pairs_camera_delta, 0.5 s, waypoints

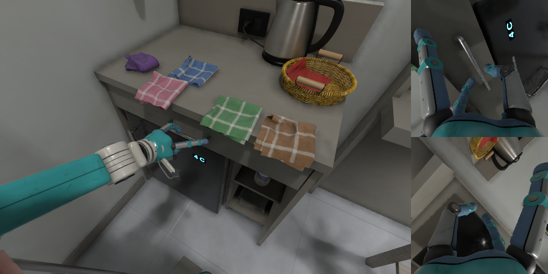R 389 -34 208, 27 -52 81, 7 -83 -56, 18, tips 0 -16 123, 96 0 109, 0 16 123, -96 0 108. L -79 5 573, 46 -22 86, 5 97 23, 25, tips 0 19 123, 92 0 112, 0 -19 123, -95 0 110. Base. Head 31 49. Camera 482, 0 -66 -75

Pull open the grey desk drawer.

R: position x=+0 y=+0 z=+0 grip=-1 thumb thumb_x=+0 thumb_y=+0 thumb_z=+0 index index_x=+0 index_y=+0 index_z=+0 middle middle_x=+0 middle_y=+0 middle_z=+0 ring ring_x=+1 ring_y=+0 ring_z=+1 | L: position x=+12 y=-6 z=+19 rotation rx=+0.3 ry=-0.2 rz=+0.2 grip=+1 thumb thumb_x=+0 thumb_y=+0 thumb_z=+0 index index_x=+3 index_y=+0 index_z=-3 middle middle_x=+0 middle_y=+0 middle_z=+0 ring ring_x=-2 ring_y=+0 ring_z=-1 | base forward=+0 left=+0 turn_left=+0.0 | head pan=-0.1 tilt=-0.2
